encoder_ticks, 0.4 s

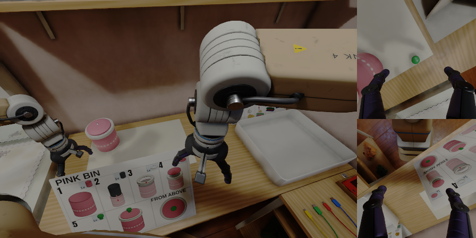R joints 111 -15 -91 90 -84 20 106, 283 32 303, 0 0 -100, 0 100 0, 126, tips 0 -74 146, 0 74 147. L joints 98 87 -124 109 -66 -8 115, 231 519 116, -1 0 -100, -100 -8 1, 120, tips 0 69 146, 0 -68 147. Torso joints 587. Base. Camera 93 31 680, 67 23 -70, 32 -95 0
3312,1876,1015,3071,1097,2275,3254,126,0,-74,146,0,74,147,3165,3042,640,3290,1299,1959,3355,120,0,69,146,0,-68,147,587,0,0,2048

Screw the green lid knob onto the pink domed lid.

3313,1876,1016,3071,1097,2275,3255,126,0,-74,146,0,74,147,3162,3046,639,3289,1309,1958,3350,117,0,66,146,0,-65,147,587,0,0,2048
